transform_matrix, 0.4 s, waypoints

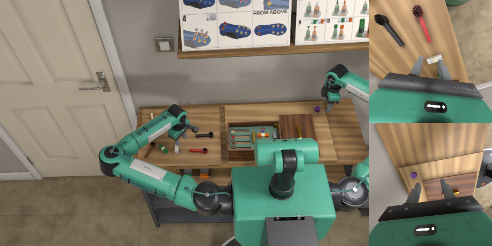R 633 -330 157, 0 0 -100, -100 2 0, 53. L 510 378 91, 0 0 -100, -78 62 0, 40. Base. Camera -534 214 1637, 59 8 -80, 1 -100 -9
right matrix: -0.019 -1.000 -0.003 0.633 -1.000 0.019 0.001 -0.330 -0.001 0.003 -1.000 0.157; gripper: 0.053
left matrix: -0.625 -0.781 0.000 0.510 -0.781 0.625 -0.005 0.378 0.004 -0.003 -1.000 0.091; gripper: 0.040
base: 0.000 0.000 0.000

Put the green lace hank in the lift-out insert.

left matrix: -0.744 -0.668 -0.005 0.507 -0.668 0.744 0.001 0.477 0.003 0.004 -1.000 0.065
